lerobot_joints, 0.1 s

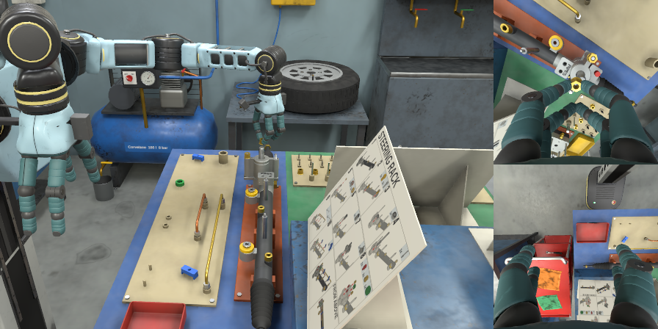R joints 30 120 -5 123 -52 97 116, 308 -361 411, 0 0 -100, 0 100 0, 112, tips 19 -66 131, 19 66 131, -19 66 131, -19 -66 131. L joints 78 42 -74 66 -101 94 143, 580 307 199, -1 0 -100, -51 86 0, 9, tips 19 13 130, 19 -12 131, -19 -5 128, -19 6 128. Torso joints 865. Base. Camera 594 -893 757, -5 88 -47, 100 6 0
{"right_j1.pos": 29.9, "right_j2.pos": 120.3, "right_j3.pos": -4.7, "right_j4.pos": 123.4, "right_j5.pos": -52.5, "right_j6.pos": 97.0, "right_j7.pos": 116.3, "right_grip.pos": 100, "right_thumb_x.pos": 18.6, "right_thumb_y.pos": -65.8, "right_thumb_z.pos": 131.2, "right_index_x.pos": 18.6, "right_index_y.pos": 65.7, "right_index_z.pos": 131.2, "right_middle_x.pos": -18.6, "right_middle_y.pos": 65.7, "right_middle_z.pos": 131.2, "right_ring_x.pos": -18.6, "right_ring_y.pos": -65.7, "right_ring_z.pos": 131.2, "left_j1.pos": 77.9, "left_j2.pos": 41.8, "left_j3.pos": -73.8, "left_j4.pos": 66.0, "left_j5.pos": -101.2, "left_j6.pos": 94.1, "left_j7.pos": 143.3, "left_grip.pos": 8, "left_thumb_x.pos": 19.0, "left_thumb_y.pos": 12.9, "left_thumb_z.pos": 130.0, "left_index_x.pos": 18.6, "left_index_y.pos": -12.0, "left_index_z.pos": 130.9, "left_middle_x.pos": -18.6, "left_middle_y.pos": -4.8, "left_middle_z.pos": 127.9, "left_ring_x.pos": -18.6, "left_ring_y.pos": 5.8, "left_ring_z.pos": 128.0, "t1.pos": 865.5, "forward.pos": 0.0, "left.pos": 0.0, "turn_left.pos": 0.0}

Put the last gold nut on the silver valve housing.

{"right_j1.pos": 29.8, "right_j2.pos": 120.3, "right_j3.pos": -4.7, "right_j4.pos": 123.3, "right_j5.pos": -52.4, "right_j6.pos": 97.0, "right_j7.pos": 116.3, "right_grip.pos": 100, "right_thumb_x.pos": 18.6, "right_thumb_y.pos": -65.8, "right_thumb_z.pos": 131.2, "right_index_x.pos": 18.6, "right_index_y.pos": 65.7, "right_index_z.pos": 131.2, "right_middle_x.pos": -18.6, "right_middle_y.pos": 65.7, "right_middle_z.pos": 131.2, "right_ring_x.pos": -18.6, "right_ring_y.pos": -65.7, "right_ring_z.pos": 131.2, "left_j1.pos": 78.4, "left_j2.pos": 36.1, "left_j3.pos": -73.5, "left_j4.pos": 53.2, "left_j5.pos": -103.3, "left_j6.pos": 92.2, "left_j7.pos": 158.0, "left_grip.pos": 0, "left_thumb_x.pos": 18.9, "left_thumb_y.pos": -2.8, "left_thumb_z.pos": 122.7, "left_index_x.pos": 18.6, "left_index_y.pos": 13.2, "left_index_z.pos": 117.6, "left_middle_x.pos": -18.6, "left_middle_y.pos": 12.1, "left_middle_z.pos": 117.8, "left_ring_x.pos": -18.6, "left_ring_y.pos": -10.3, "left_ring_z.pos": 118.5, "t1.pos": 865.5, "forward.pos": 0.0, "left.pos": 0.0, "turn_left.pos": 0.0}
